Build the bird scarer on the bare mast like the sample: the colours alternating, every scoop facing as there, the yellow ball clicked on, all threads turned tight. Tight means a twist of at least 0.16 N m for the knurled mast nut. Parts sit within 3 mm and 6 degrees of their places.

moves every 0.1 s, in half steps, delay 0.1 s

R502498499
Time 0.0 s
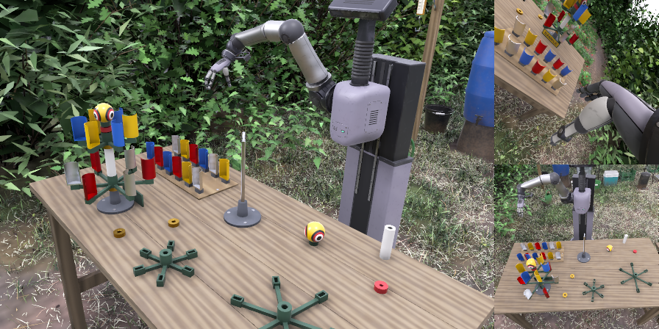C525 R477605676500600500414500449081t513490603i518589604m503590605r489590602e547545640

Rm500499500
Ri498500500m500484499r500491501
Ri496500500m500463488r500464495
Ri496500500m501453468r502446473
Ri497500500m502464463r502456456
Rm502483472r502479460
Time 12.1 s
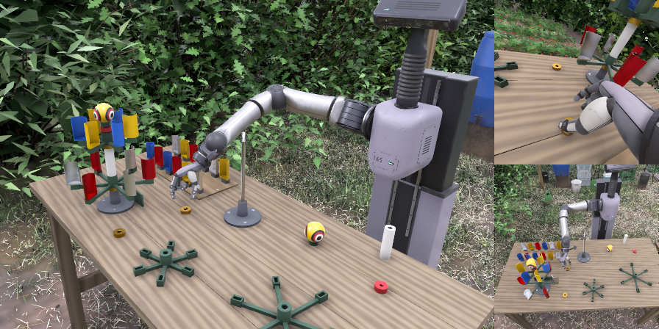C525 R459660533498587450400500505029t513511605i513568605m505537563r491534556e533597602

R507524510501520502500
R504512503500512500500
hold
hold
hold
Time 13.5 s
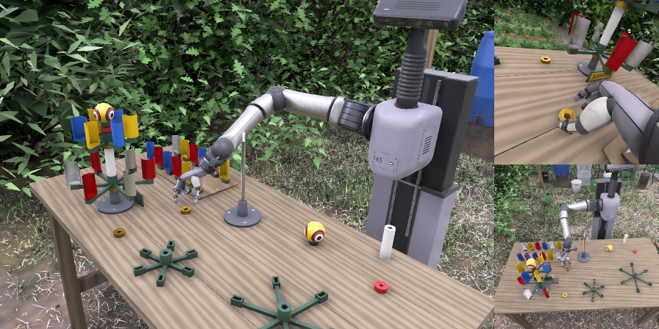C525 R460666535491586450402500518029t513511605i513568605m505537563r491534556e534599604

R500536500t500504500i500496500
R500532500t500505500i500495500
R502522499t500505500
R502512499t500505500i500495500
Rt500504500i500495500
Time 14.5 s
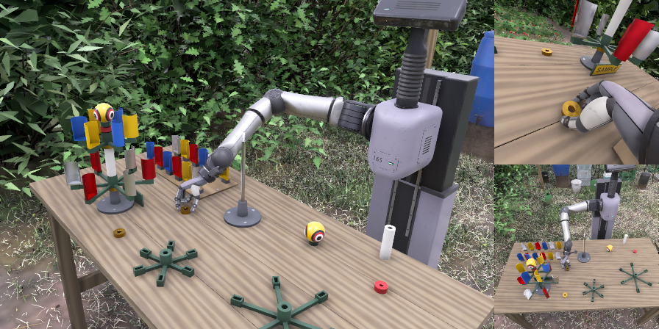C525 R460673535491587451401500517017t513518604i513560605m505537562r491534555e532600601

R502462499m500500497
R504428500t502521494i503479494m500500497r500500498
R509396500500498500500r500500498
R518372500500492500500m500500497r500500498
R527360500500486500500
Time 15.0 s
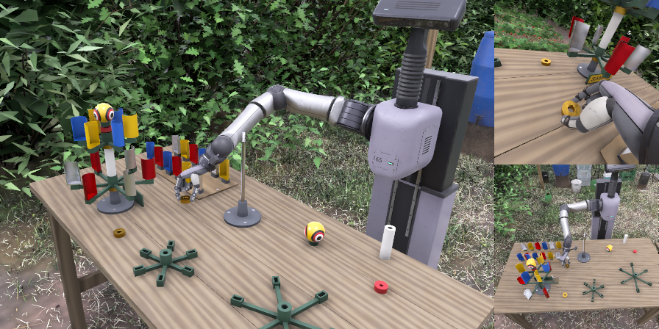C525 R460660535491587451401500517016t513519604i515559605m505537558r491534552e534598604

R537358502500482500500m500500497r500500498
R546358502500480500500
R556362502500480500500
R565366502500480500500m500501498r500501498
R572370498500480500500
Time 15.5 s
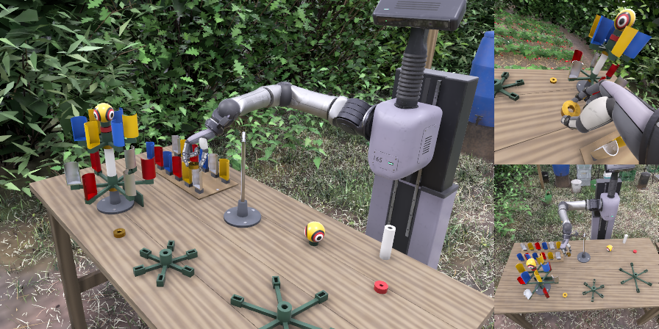C525 R469630535498587450400499504016t513519604i515559606m505537555r491534549e541597615

R580374495500480500500
R588382489500480500500
R596390483500482500500t503521494r500501499
R603402475500482500500
R607418468500482500500
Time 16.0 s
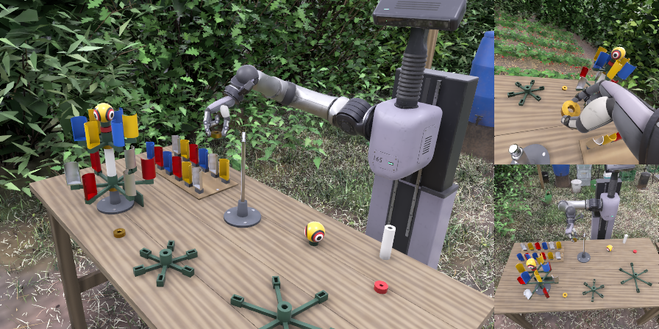C525 R487604534504587450401499489016t513519604i515559606m505538553r491535547e544597619

R595446467501484497500
R580472472501488497500
R551496482500492500500
R528510489500494500500
R511512495t504522493i501480493r500501500
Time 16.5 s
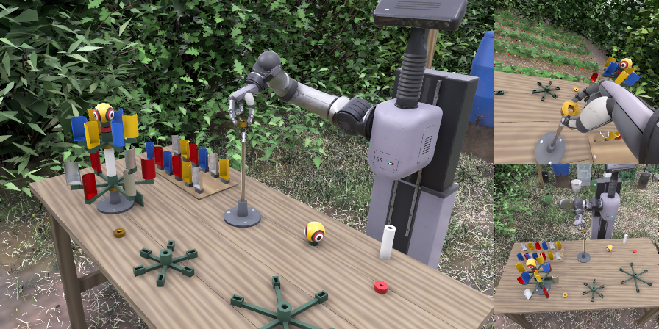C525 R505596528509587451402499480016t513519604i515559606m505538553r491536547e544594618

hold
hold
hold
R504508498502500499500
R504520498504500500500t501521494
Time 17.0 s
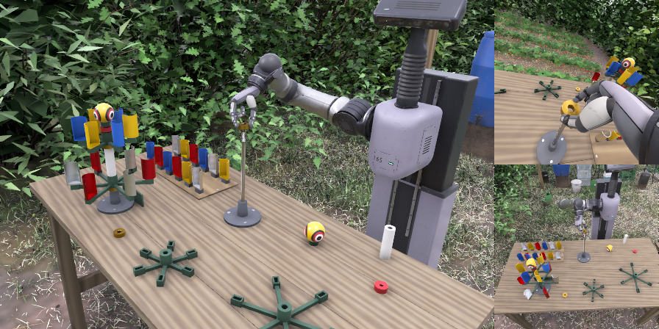C525 R505597528510587451402500479016t515520604i514559605m505538553r491537547e544595619

R504532498
R502540499
R502542499
R502546499
R502556499
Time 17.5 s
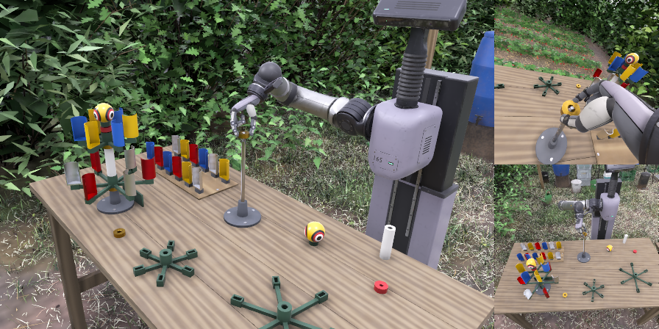C525 R505605528510588453402500479016t515519604i514559605m505538553r491537547e545598620

R501570497
R502592499
R502612499
R504624498
R503630496
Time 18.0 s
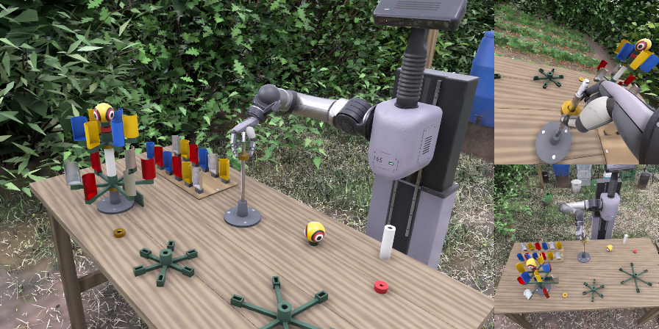C525 R505624528510588453402500479016t515519604i514559605m505538553r491537547e547606622

R502630499
R502628499
R502614499
R502596499t500516496i501484496
R502566499t500506499i500495499
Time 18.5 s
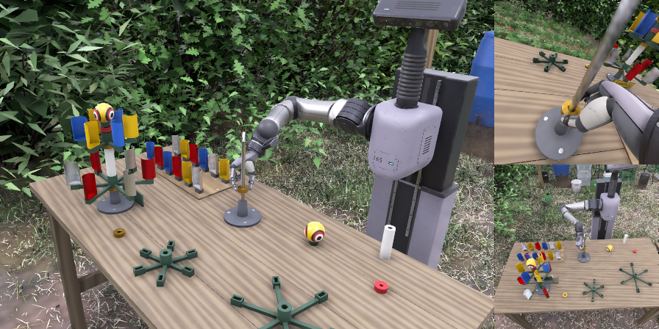C525 R505651528510588453402500479016t515519604i514559605m505538553r491537547e550613625

R502540499t500499500i500501500
R502518499t500498500i501502500
Rt501497500i501503500
Rt500496500i500504500
Rt499493500i499507500m500499504r500498503
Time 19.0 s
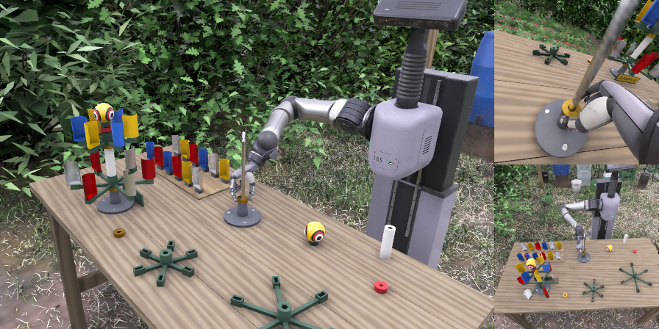C525 R506658528510588453402500479021t515516605i514562605m505538553r491537547e550613625

R501498497i499505500m500499506r500498505
Rt498496500m500499506r500498506
Rt499499500m500500505r500499505
R501498502t499500500m500500504
R498490514r500500502
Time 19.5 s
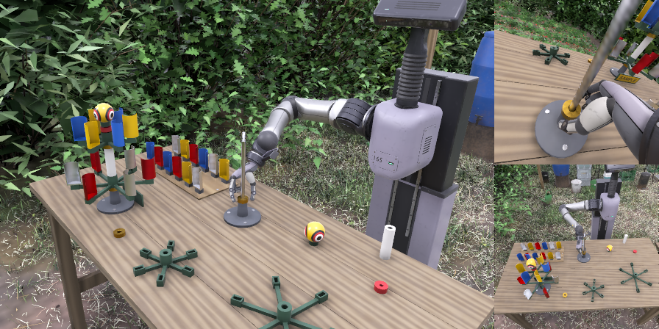C525 R506658528510588453402500479029t513510605i513568605m505536560r491534554e550612625

R493480532e530526521
R483462557e547540528
R469448573e549538528
R443436565e523520511
R419432539
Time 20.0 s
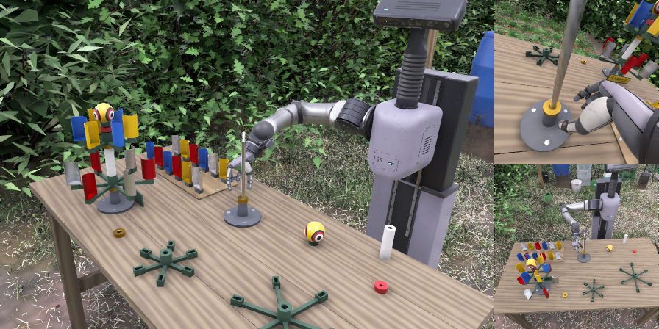C525 R502651538510588453402500479029t513510605i513568605m505536562r491534555e556618629

R396434497
R382440459
R379448429
R388454410501500502500
R409460389
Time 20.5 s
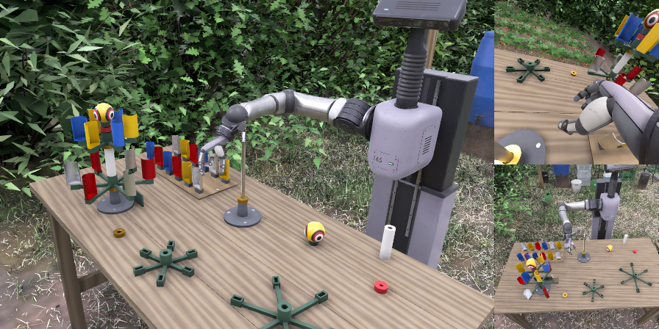C525 R479639534511588453402501478029t513510605i513568605m505536562r491534555e546606621

R434464372
R469472357501498502500
R499476352500496500500e465452377
R531482352498490501500e475472392
R550486356498486501500
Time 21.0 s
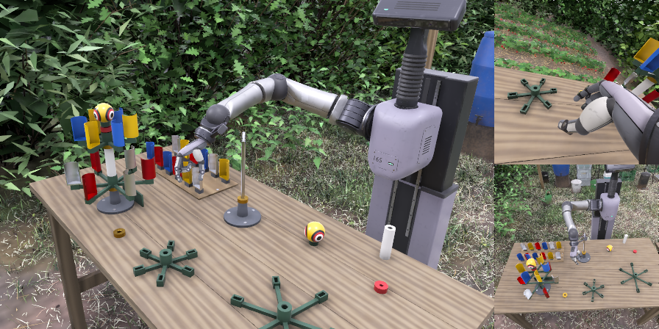C525 R468632506512588454403501476029t513510605i513568605m505536562r491534555e532586594

R566490361498482501500
R577490365498480501500
R586492370497480499500
R593494375497480499500e504490420
R595498379497480499500e508494421
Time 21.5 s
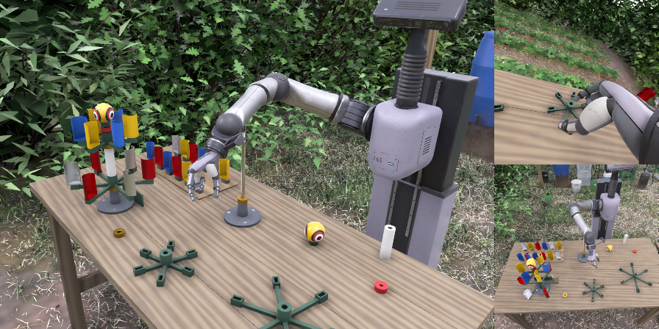C525 R483630476518587455407500463029t513510605i513568605m505536562r491534555e531581574

R598500381497480499500e512496419
R598504381497482499500e516498414
R601508382497482499500e521502410
R599516383498482501500e524514406
R599522383497480499500
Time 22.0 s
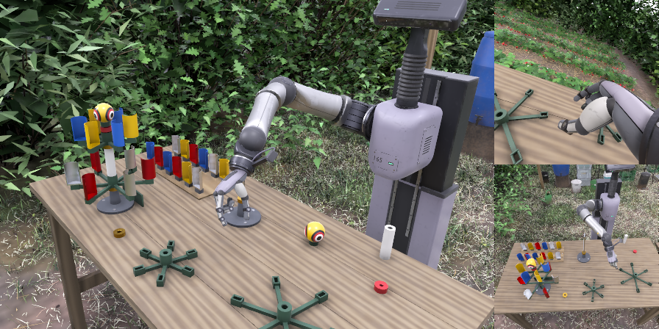C525 R504631451525587457413500450029t513510605i513568605m505536562r491534555e533580555

R596534387498484501500
R594548390497488499500
R587568400
R575586412
R555592438e538562433
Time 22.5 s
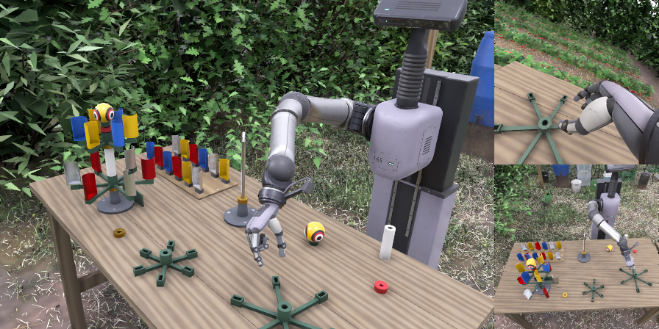C525 R524641427530586458418500442029t513510605i513568605m505536562r491534555e541586534

R535586461
R518566482
R510544493
R504522498
hold
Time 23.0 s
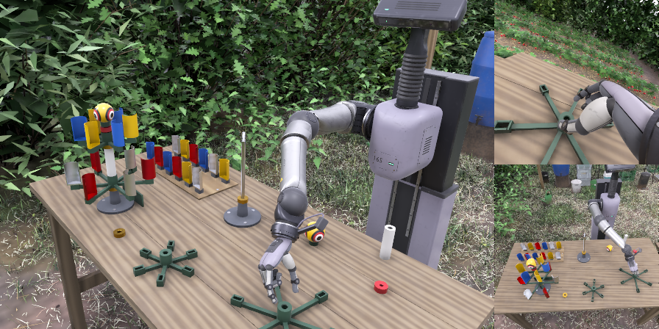C525 R530657420530586458418500442029t513510605i513568605m505536562r491534555e548597523

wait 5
R501498502
hold
hold
R502510504
R504524505
R504538505
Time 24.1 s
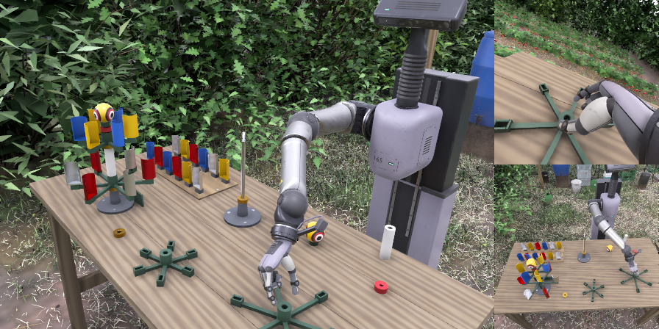C525 R530658420530586458418500442029t513510605i513568605m505536562r491534555e548598523

R504544505t500504500i500496500
R502536504t500505500i500495500
R503528501i500495500
Rt500504500i500495500
Rt500504500i500494500
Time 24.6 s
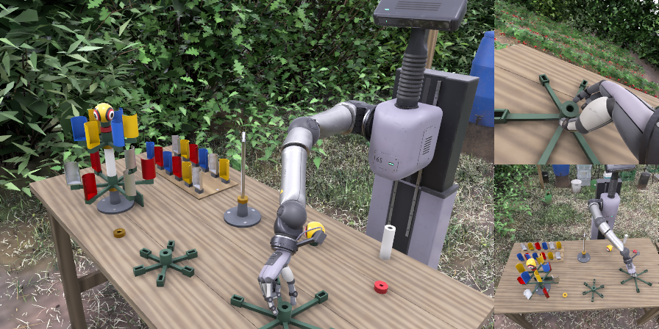C525 R530666421530586458418500442023t513514605i513564606m505536562r491534555e548601522

R501500502t500504500i500495500
Rt500505500i500494500
Rt500504499i500495499
R503496501t501514497i502485496m500500498r500500499
R503482501t501523492i503476491m500500497r500500497
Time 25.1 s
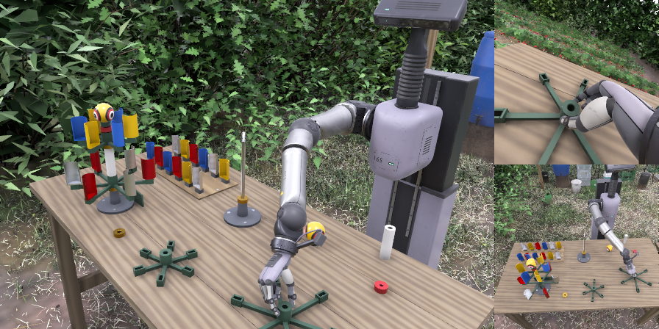C525 R530667421530586458418500442017t513518605i513559606m505536562r491534555e549602522

R503460505t502527491i504474490
R500428522t503527491i505473490m500500497
R499402545t502519495i504480494m500500497r500500498e468414553
R497388572t502521494i504478493r500500498e460396579
R499386594500498500500t502525492i504476491m500500497r500500498e459396600
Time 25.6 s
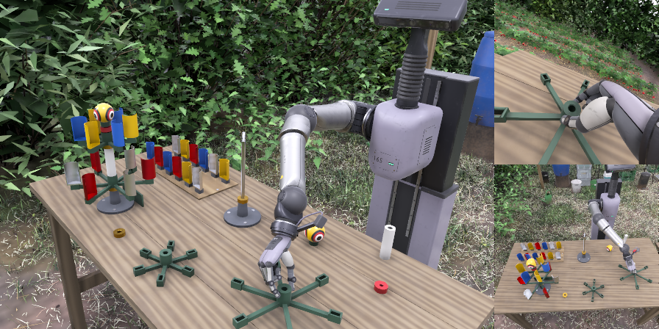C525 R530655425529586458418500443015t513519604i513557605m506537557r491534551e546593526

R498390610500496500500t502527491i503474489r500500498
R499396618500494500500m500500498r500501498
R499400623m500500498r500501498
R500404624502494499500t505527491r500501498
R498408625e486462642
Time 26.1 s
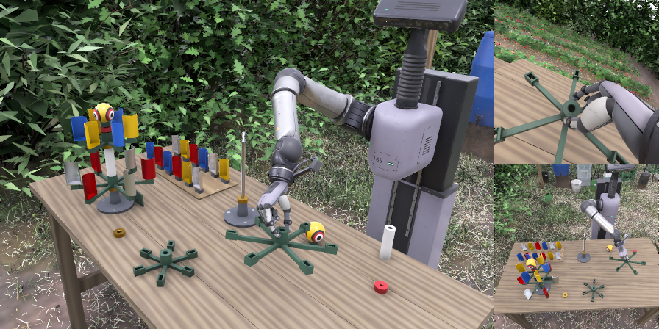C525 R529632449530586458420499441013t508520604i520556605m506537554r491535548e539572550

R498410625502494499500t510526491i497475489m500501499r500501499e490482645
R496412626e497496646
R495412627500494500500t511527491e503510643
R491414629t507527490i504476490e509524638
R487414629502494499500e512538632
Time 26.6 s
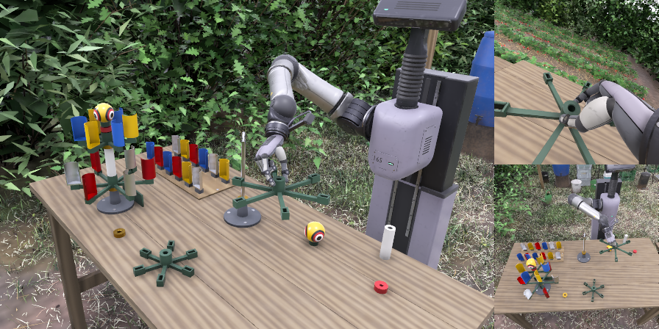C525 R527613476531586459421499438015t517519605i512556605m506538553r491536547e537568581

R482418629t499528490e515550619
R475420628502494499500
R465424626
R454428625500494500500t500526491i502474490
R437440622e512562557
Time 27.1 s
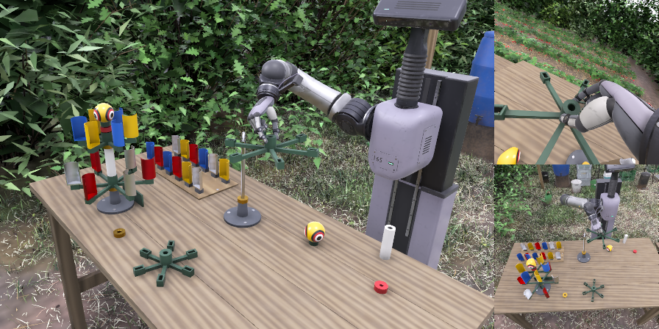C525 R522596504533586460423499436015t515520604i515557605m506538553r491536547e541578606

R423454617502494499500e505558538
R423474602e504546527
R433492581
R455508553
R476516529
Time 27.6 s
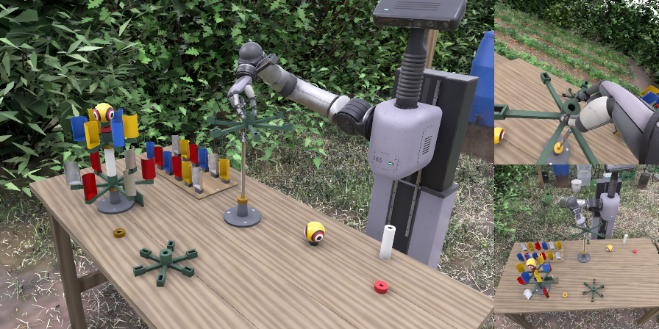C525 R507589526534586461425500434015t515520604i514557605m506538553r491536547e543588615

hold
R499506503
hold
hold
hold
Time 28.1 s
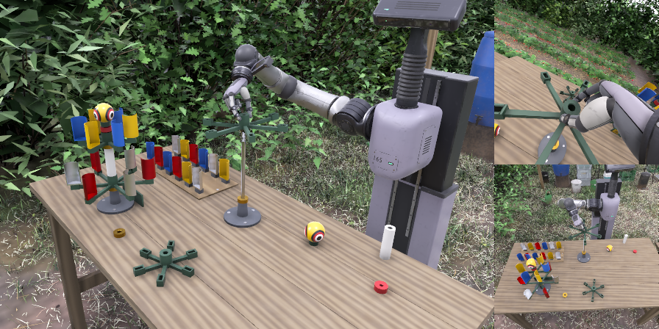C525 R505592528534586462425500434015t515520604i514557605m506538553r491536547e543591616

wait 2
R501498497
hold
R503498496
hold
Rt500526491i503473489
hold
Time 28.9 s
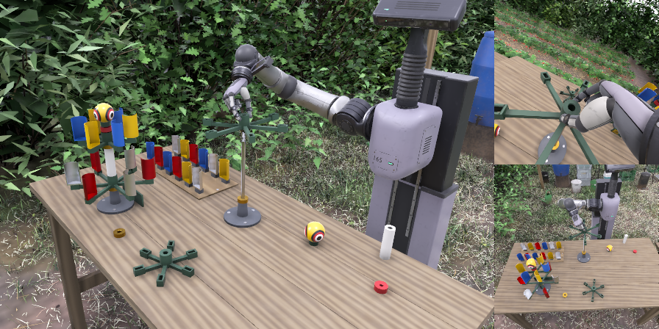C525 R505592528534586462425500434015t515520604i514557605m506538553r491536547e543591616

R502500499
R503508496501500506500
R503516496501498511500
R504528498503498510500
R504536498
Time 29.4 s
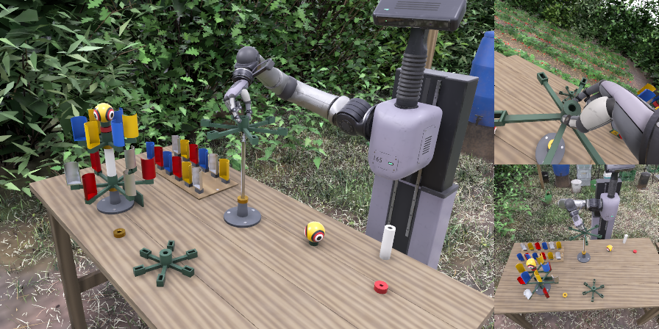C525 R505594528531587462426498433015t513520604i514557606m506538553r491536547e543592616

R502542499
R502544499
R502552499t504526491
R502562499
R502584499
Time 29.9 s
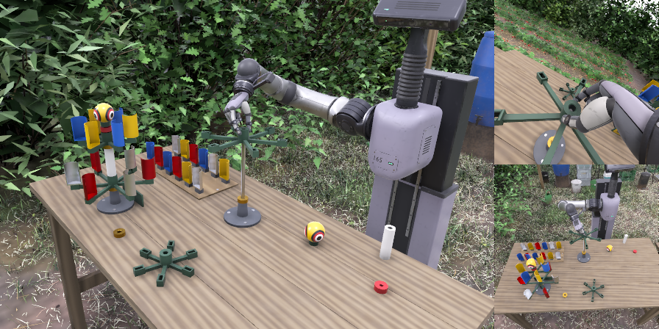C525 R505603528530588463426497433015t513520604i514557606m506538553r491536547e544597618

R501606497
R502620499
R502626499
R502626499
R502624499
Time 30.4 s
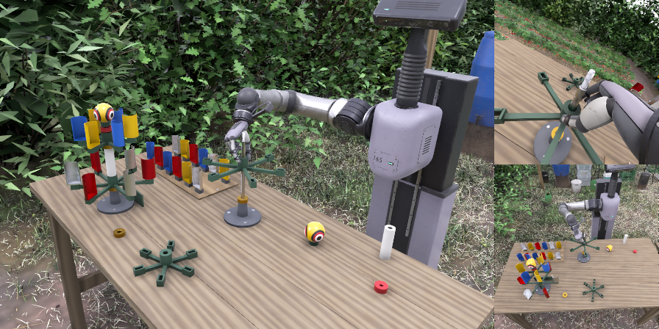C525 R505627528530588463426497433015t514520604i514557606m506538553r491536547e547606622

R502610499
R502590499t503520494i502479493
R502562499t501507499i500493499
R502536499t500499500i500501500
R502516499t500498500i500502500
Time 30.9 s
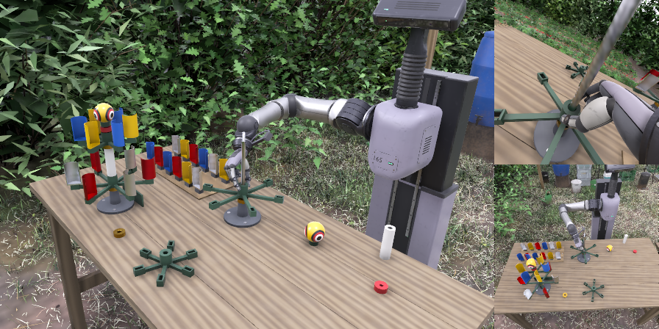C525 R505648528530588463426497433016t514519605i515558606m506538553r491536547e548610624

Rt500497500i500503500
Rt500496500i500503500
Rt499492500i499508500m500499504r500499504
Rt499494500i499506500m500499506r500498505
Rm500499506r500498506
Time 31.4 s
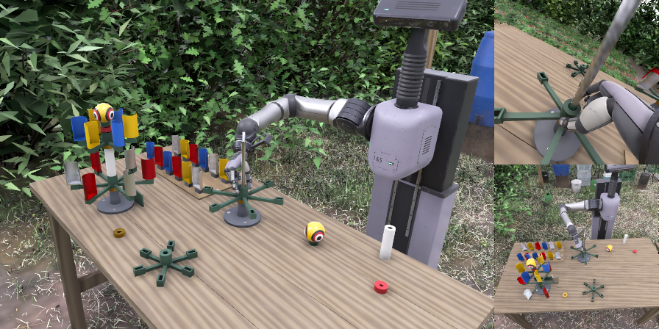C525 R505649528530588463426497433026t513513605i514565606m506537555r491535549e548610624

Ri499501499m500500505r500499504
R498496501m500500504r500500503
R488490512r500500502
R475478527t500502500i500499500
R464462549500494500500t500509499i500492499m499500500
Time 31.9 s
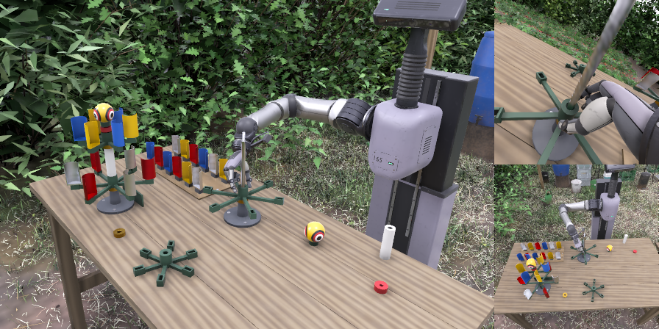C525 R504648529530588463426497433029t513510605i513567605m506536562r491534555e549610624

R464454564500486500500t500501500i500499500
R493456568500476500500t500511499i500490499m500500499r500500499
R535466559499466498500t500498500i500503500m500500501r500500501
R586480532499456498500
R623490501499448498500m500500501r500500501
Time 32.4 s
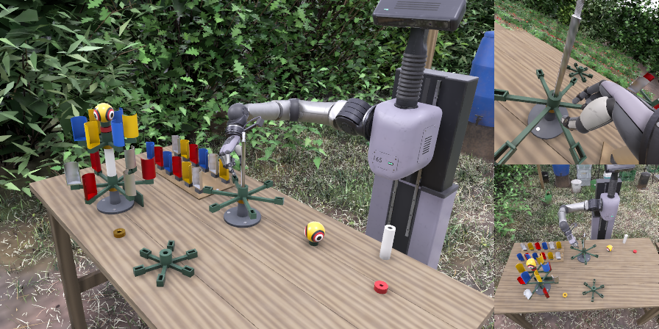C525 R503640542536587467436497423019t513517604i513562605m505536562r491534555e552615626

R641496465501442497500
R644498439501438497500
R642498421502438495500
R639498411502438495500
R636498405502438495500
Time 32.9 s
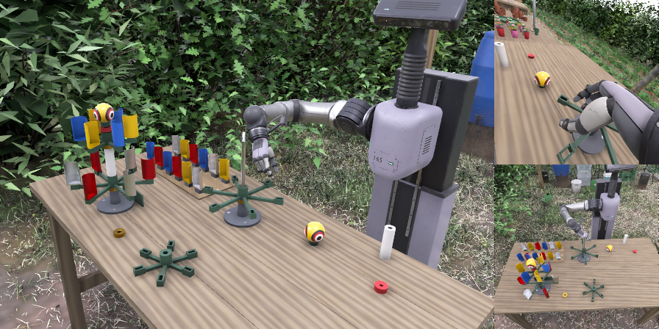C525 R532639533547587486475498403025t513514604i513566605m505536563r491534556e553616627

R635498402501438497500
R633500398501438497500
R632500396503440496500
R631502394503440496500
R633502394503444496500
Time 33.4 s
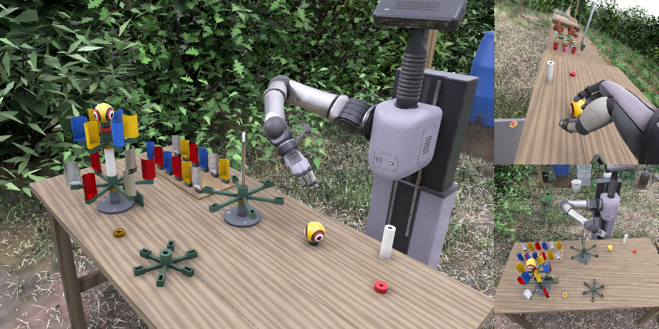C525 R560639514550586510521500402025t513514604i513566605m505536563r491534556e537590607

R635504393500456496500
R636504395498470496500
R635506397499486498500
R630510402
R616516413
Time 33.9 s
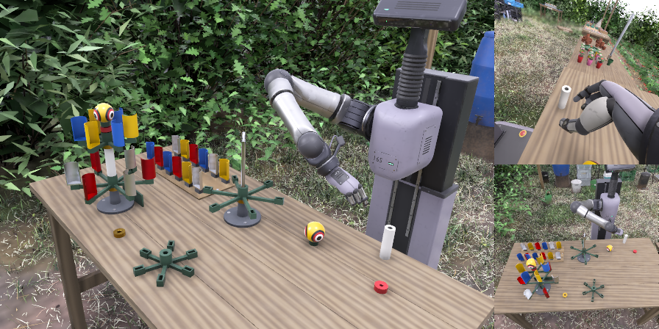C525 R588639492547585524546500411025t513514604i513566605m505536563r491534556e532577570

R595518430
R566522453
R540520472
R520514486
hold
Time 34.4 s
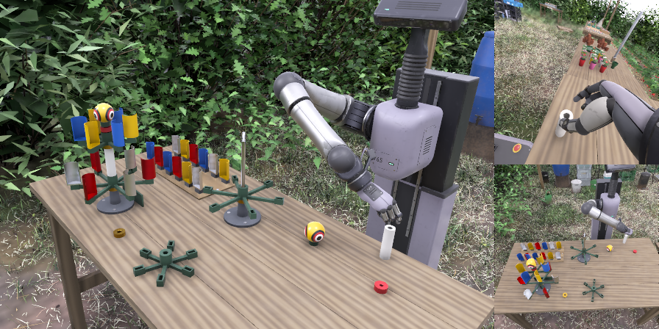C525 R604643480547585524546500411025t513514604i513566605m505536563r491534556e538575548

hold
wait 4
R501500502
hold
hold
hold
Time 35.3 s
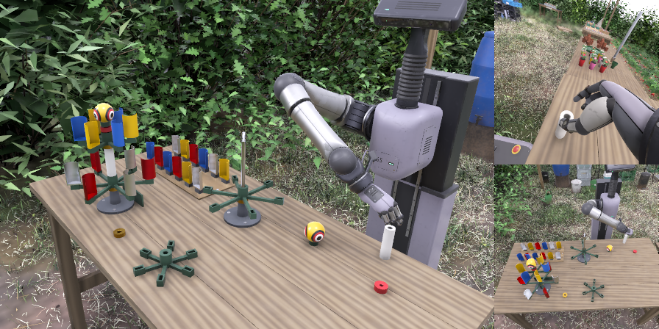C525 R604644480547585524545500411025t513514604i513566605m505536563r491534556e538575547

R500514500500498500500
R501528502
R501546502
R503552501t500504500i500497500
R503546501t500505500i500496500
R503532501
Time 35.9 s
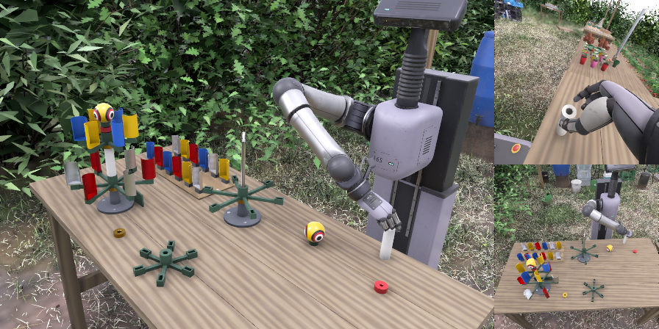C525 R604650480547585524546500411024t513514604i513565605m505536563r491534556e537579545

R502516499t500504500i500497500
Rt500503500i500497500
Rt499503500
Rt499503500i499497500
Rt500503500
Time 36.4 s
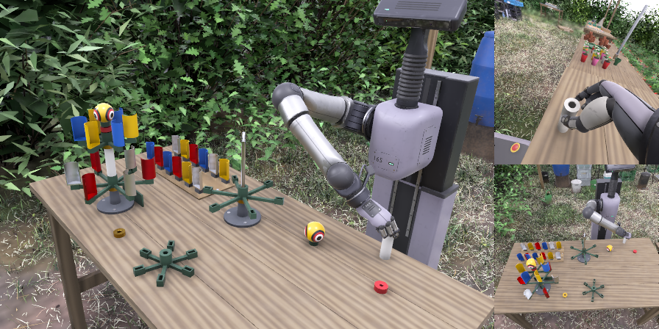C525 R604655480547585524546500411016t513520604i513560605m505536563r491534556e537582544

Rt500501500i500497500
Rt501503500r500500499
Rt501511497i502489498m500500498r500500498
Rt502519494i503482495m500500497r500500497
Rt501520493i502481494
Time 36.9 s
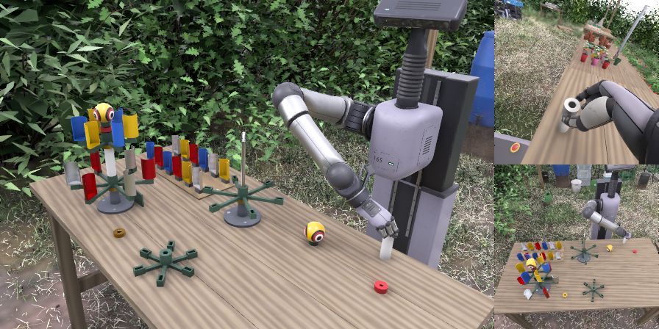C525 R604655480547585524546500411013t513522604i513558605m505536562r491534555e537582544

Rt501520493i502480493m500500497r500500498
Rm500500497r500500498
Rt502519494r500500498
R501496502m500500497r500500498
R501482502
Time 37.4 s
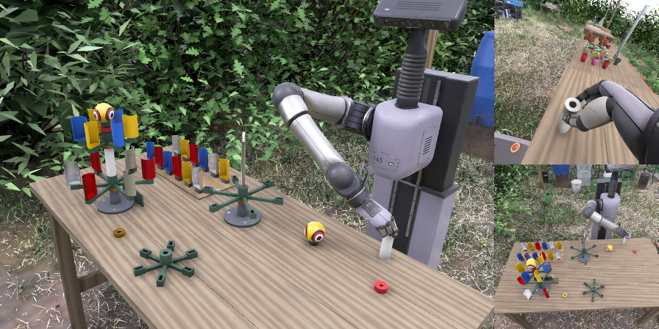C525 R604655480547585524546500411011t513523604i512558605m505536557r491534551e537582544

R495464504m500500497r500500498
R475442517e490476547
R447426532500504500500e481474580
R419414548502508499500m500501499r500501498
R400408559500514500500
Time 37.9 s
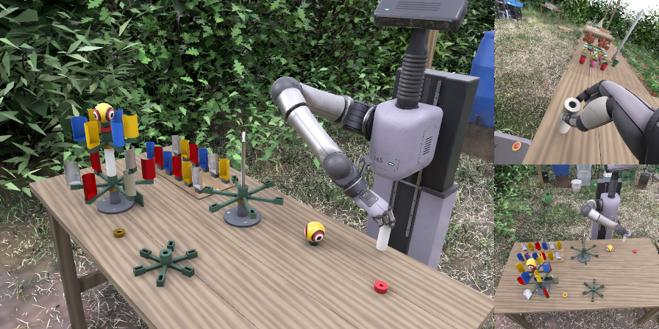C525 R600646482547585524546500411011t513523604i512557605m505536554r491534549e536578551

R392406566500518500500
R390406566500520500500
R387406566502518499500t501520494m500501499r500501499
R386408564502518499500
R383410561502518499500
